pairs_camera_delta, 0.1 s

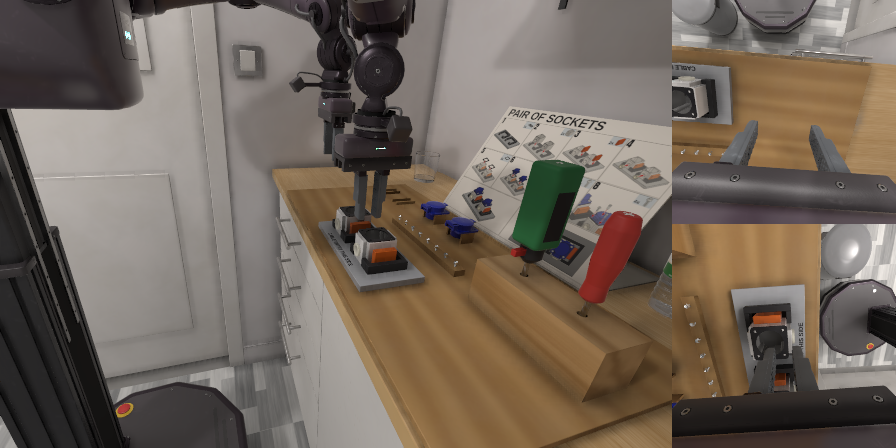R 53 -22 548, -4 91 41, -95 10 -31, 19. L -9 -169 782, -5 91 41, -29 -40 87, 60. Base. Camera 317, 5 -91 -41

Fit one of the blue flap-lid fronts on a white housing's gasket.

R: position x=+0 y=+0 z=+0 | L: position x=-1 y=+0 z=+0 | base forward=+0 left=+0 turn_left=-0.2
